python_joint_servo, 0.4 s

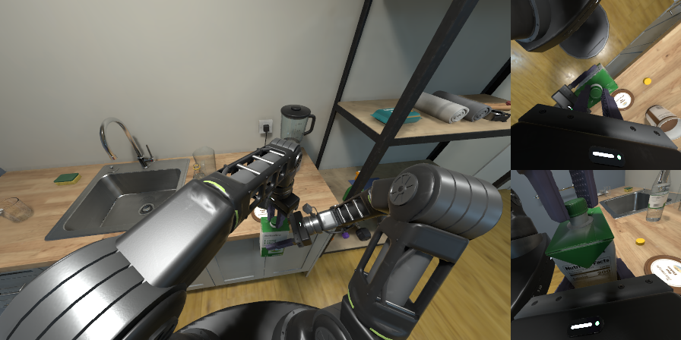R joints -8 16 -37 135 54 69 -155, 354 -105 93, 6 91 -42, 100 -6 0, 59. L joints -86 34 -45 93 9 75 163, 352 -121 210, 0 0 -100, 83 55 0, 26. Torso joints 592. Camera 55 -14 698, 74 -11 -66, -14 -99 0
right.servo_j([-0.138, 0.285, -0.644, 2.358, 0.949, 1.212, -2.699])
right.gripper.move(0.059)
left.servo_j([-1.501, 0.596, -0.785, 1.632, 0.165, 1.316, 2.851])
left.gripper.move(0.026)
torso.move(0.592)

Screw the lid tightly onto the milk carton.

right.servo_j([-0.146, 0.267, -0.647, 2.360, 0.938, 1.207, -2.684])
right.gripper.move(0.049)
left.servo_j([-1.507, 0.589, -0.787, 1.641, 0.160, 1.318, 2.854])
left.gripper.move(0.000)
